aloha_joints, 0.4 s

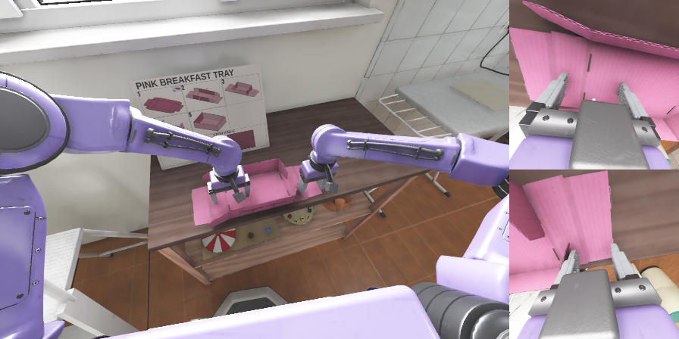R joints 110 61 58 117 -61 -88 72, 440 -248 23, -1 -1 -100, 13 -99 1, 60. L joints 130 -2 37 100 -27 -50 79, 450 19 14, 1 0 -100, 13 -99 0, 94. Torso joints 686. Base. Camera 119 -11 575, 60 -9 -79, -14 -99 0
[2.266, -0.033, 0.643, 1.742, -0.474, -0.881, 1.379, 1.00, 1.927, 1.059, 1.018, 2.044, -1.070, -1.536, 1.253, 0.64, 0.686, 0.000, 0.000, 0.000]

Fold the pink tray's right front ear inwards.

[2.229, -0.050, 0.627, 1.726, -0.491, -0.853, 1.376, 1.00, 1.881, 0.848, 1.065, 2.054, -1.079, -1.477, 1.444, 0.64, 0.685, 0.000, 0.000, 0.000]
